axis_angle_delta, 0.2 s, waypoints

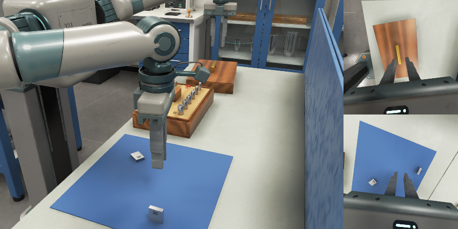R 577 -388 101, 0 0 -100, 17 -98 0, 21. L 531 402 164, 0 0 -100, 99 11 0, 32. Base. Camera 788 -891 484, -30 84 -45, 94 34 0

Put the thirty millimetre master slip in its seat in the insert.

right position: 1.7 -5.8 -1.5; rotation: -0.06 -0.02 -1.00 8.0
base: 0.0 0.0 0.0
